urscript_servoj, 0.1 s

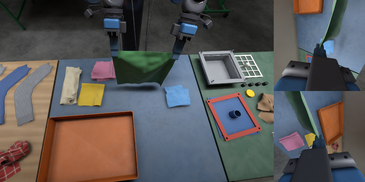R joints -38 -11 134 -20 -95 -58, 404 -58 299, 55 0 -83, 83 -1 55, 2. L joints 1 -18 141 7 -91 -91, 405 191 298, 52 -12 -85, -85 0 -53, 2. Torso joints 841. Base. Camera 738 10 704, -39 5 -92, 0 100 6
servoj([-0.6645, -0.1879, 2.3403, -0.3476, -1.6637, -1.0206]) # right
rq_move(250) # right
servoj([0.0091, -0.3208, 2.4545, 0.1233, -1.5818, -1.5815]) # left
rq_move(250) # left
set_torso([0.841])
set_base([0.000, 0.000, 0.0000])

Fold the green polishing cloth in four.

servoj([-0.6699, -0.1961, 2.3371, -0.3530, -1.6581, -1.0165]) # right
rq_move(254) # right
servoj([-0.0165, -0.3285, 2.4532, 0.0841, -1.5763, -1.5633]) # left
rq_move(255) # left
set_base([0.000, 0.000, -0.0001])
